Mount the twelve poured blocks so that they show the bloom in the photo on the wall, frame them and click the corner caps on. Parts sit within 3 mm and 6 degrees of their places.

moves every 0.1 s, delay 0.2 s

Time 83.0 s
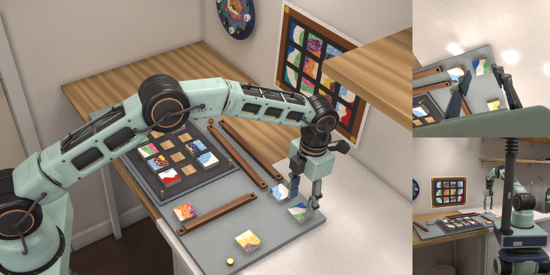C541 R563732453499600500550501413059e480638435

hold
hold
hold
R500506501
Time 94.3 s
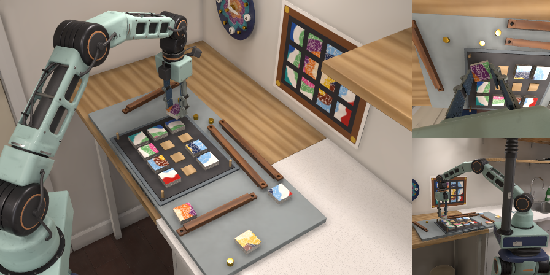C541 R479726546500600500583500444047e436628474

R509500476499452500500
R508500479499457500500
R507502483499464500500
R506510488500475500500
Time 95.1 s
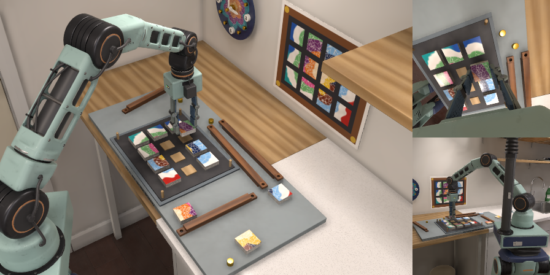C541 R486730529500600500585500552047e445620462

R500505500
hold
hold
hold
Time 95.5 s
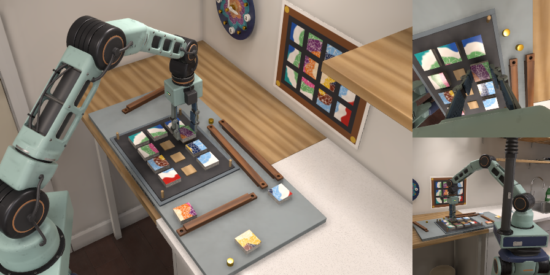C541 R486734529500600500584500554047e446622463

R500504500
R500508500
R500508500
R500506500
hold
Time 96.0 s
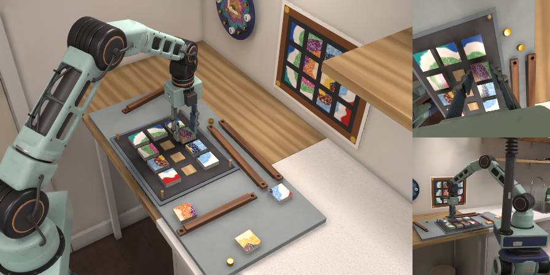C541 R485736529500600500584500554047e446622464

hold
R500500500
hold
hold
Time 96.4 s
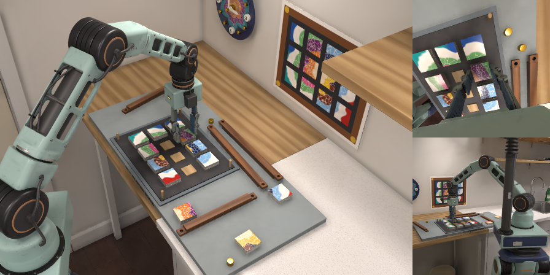C541 R485737529500600500584500554047e446623464

hold
R500500500500500500510
R500500500500500500505
hold
hold
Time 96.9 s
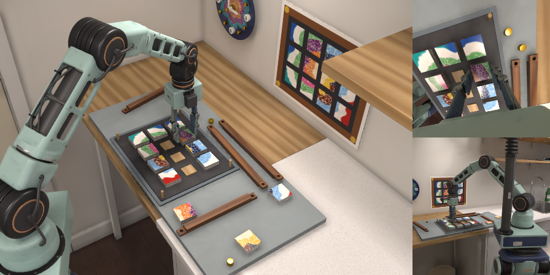C541 R485737529500600500584500554049e446623464

R500498500
R500493500
R502487499
R505480496
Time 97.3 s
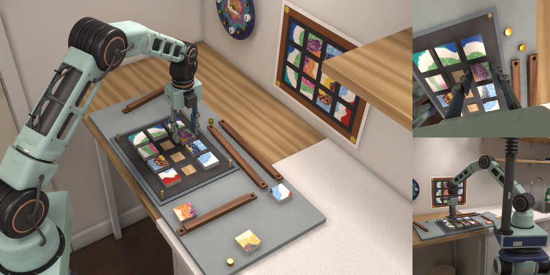C541 R485737529500600500584500554052e446623464

R511479491
R520486483
R531494474500500500507
R539498467
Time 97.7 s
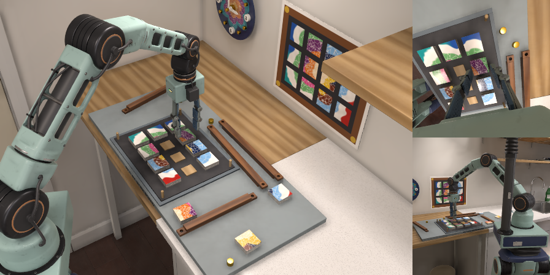C541 R488729527500600500584499554052e446619461

R543499463500499500500
R544500462
R544500463
R545501463
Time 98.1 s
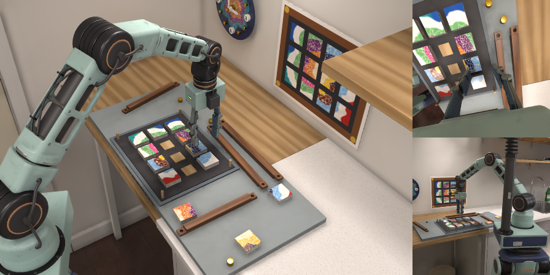C541 R504727514500600500584499554059e452618453

R545501462
R544500462
R544500462
R544500463500499500500
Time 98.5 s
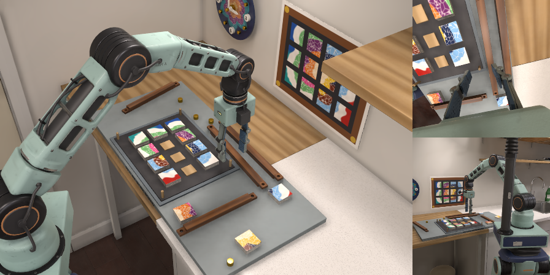C541 R523728497500600500584500555059e461620446

R543500464
R539500467
R532503472
R522508481
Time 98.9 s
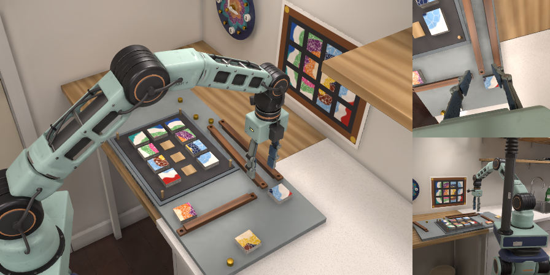C541 R542728480499600501583500555059e471626438

R513513489
R506513496
R501511499
R500505501
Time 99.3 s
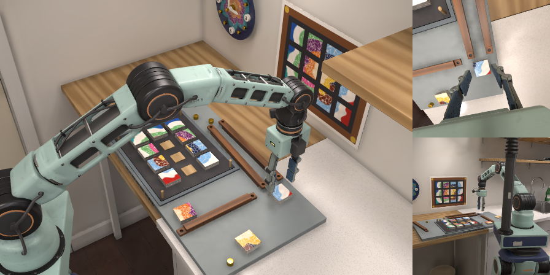C541 R552731471499600501583500555059e477633435

hold
hold
R499506500
R499511501499499500500
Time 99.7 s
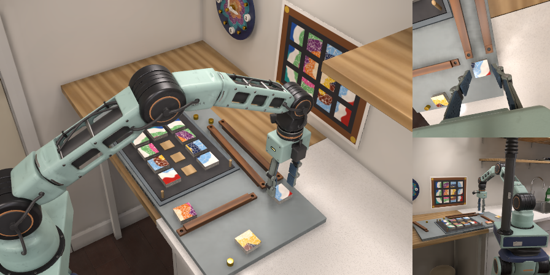C541 R552734471500600500583500555059e478634435

R500512501
R501509500500500500500e500504505
R500506499e499501503
R500503500500500500484
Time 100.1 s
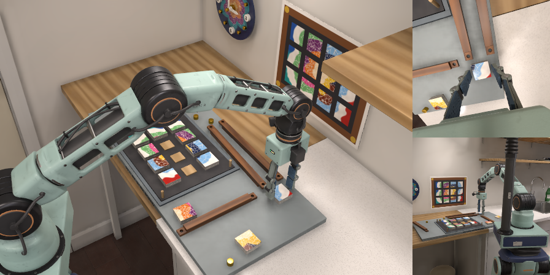C541 R552737471500600500583500556059e478635436

R500501500
hold
hold
hold
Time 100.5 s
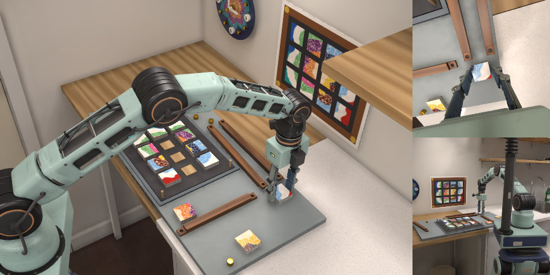C541 R552739471500600500583500556048e478636437

R500500500500500500493
R500499500500500500504
R500495500
R500489500
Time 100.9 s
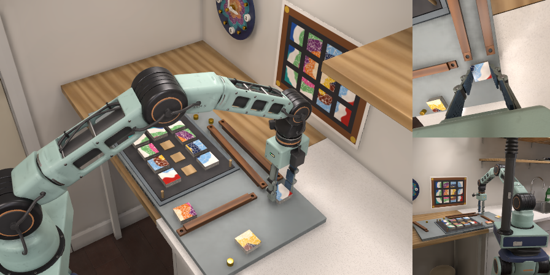C541 R552739471500600500583500556047e478636437

R498480501500502500500
R495473502500504500500
R485475505500510500500
R474482509500518500500
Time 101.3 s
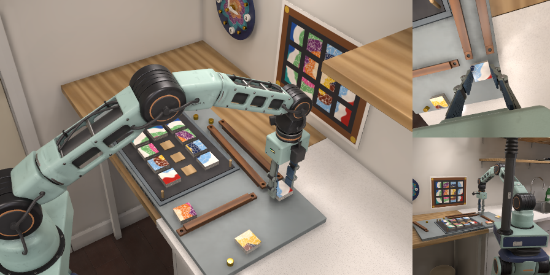C541 R552734471500600500584500555047e477634436

R461490514500528500500
R453496516500534500500
R448499518500537501500
R446500518500539501500
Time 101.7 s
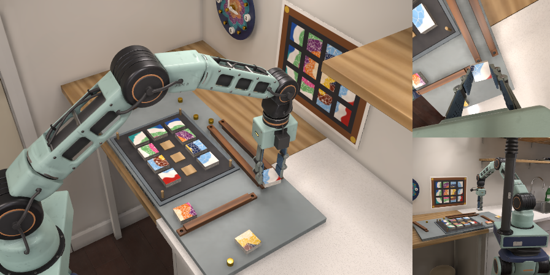C541 R541726475501600500595499531047e468623438

R446500518500539501500
R447500518500539501500
R447500518500539501500
R448500518500538501500
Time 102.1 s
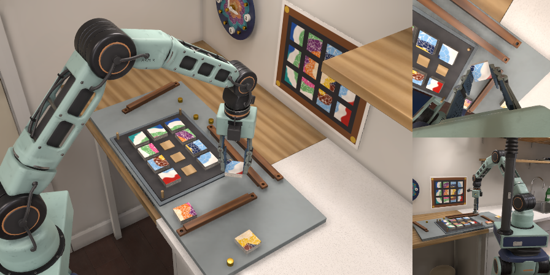C541 R518726484501600500597499474047e453612443

R455501515499533501500
R463503512499527501500
R476510508500518501500
R488517504500510500500e495504510
